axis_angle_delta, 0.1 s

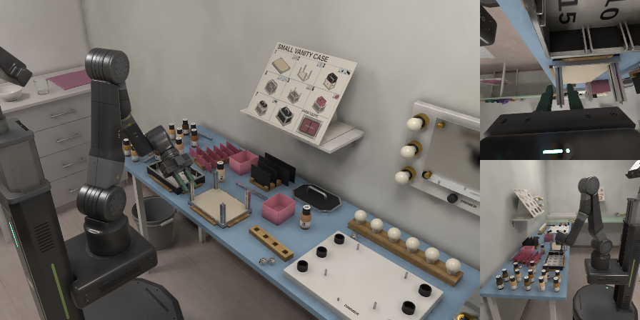R 349 -90 67, -2 -81 -59, 100 -2 -1, 28. Base. Camera -386 -1127 908, 60 63 -50, 73 -69 0

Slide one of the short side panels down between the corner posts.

position: 0.1 0.0 1.0; gripper: 1.8
base: 0.0 0.0 0.0
